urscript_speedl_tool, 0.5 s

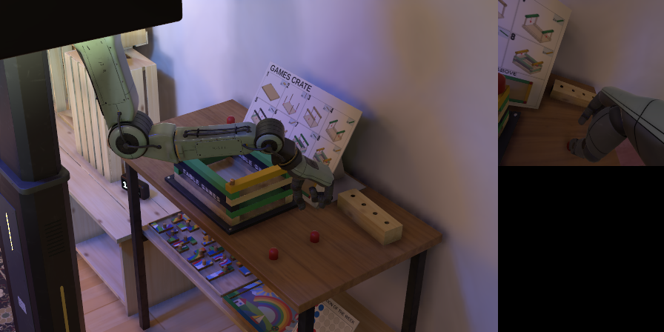R 170 1186 1757, -1 100 6, 99 0 13, 19, tips 20 30 149, 20 83 150, 8 52 89, -13 48 80. Base. Camera 1289, 0 52 85, 100 0 0

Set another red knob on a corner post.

speedl(in_tool([-0.063, 0.006, 0.075, 0.00, -0.09, -0.26]), a=5)
rq_move(214)
set_thumb([0.000, 0.000, 0.000])
set_index([0.000, 0.000, 0.000])
set_middle([0.000, 0.000, 0.000])
set_ring([0.000, 0.000, 0.000])
set_base([0.000, 0.000, 0.000])
